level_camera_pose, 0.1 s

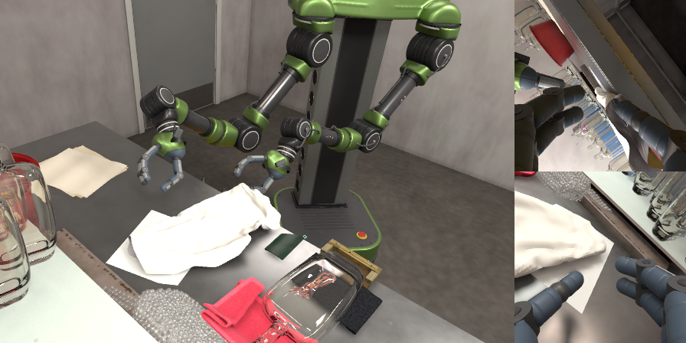R -215 552 768, -15 41 -90, -84 -53 -10, 31, tips 0 -25 146, 12 23 147, -12 23 147. L 2 617 892, -84 24 -48, 47 77 -44, 31, tips 0 24 145, 12 -23 147, -12 -23 146. Camera 1403, 4 55 84, 100 -7 0
R446638442485541410416447490031t500500500i500500500m500500500 L501654473416524452547577456031t500500500i500500500m500500500

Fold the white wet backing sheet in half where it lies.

R449635451482539409423437488030t500501500 L505654474416524452546580460031t500501500i500499500
